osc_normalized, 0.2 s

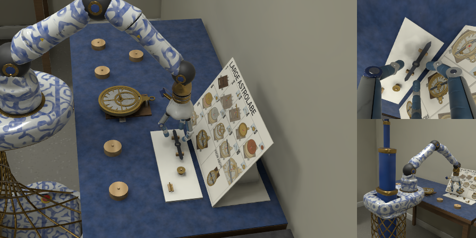R 571 -139 74, -1 -1 -100, 100 1 -1, 52, tips 0 -38 147, 27 16 147, -28 16 147. Base. Camera 265 -1357 1266, 18 72 -67, 98 -19 6

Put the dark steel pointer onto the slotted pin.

[0.012, -0.019, -0.069, 0.000, 0.000, 0.000, 0.52, 0.000, 0.017, -0.012, -0.065, -0.040, -0.025, 0.059, -0.034, -0.025, 0.000, 0.000, 0.000]
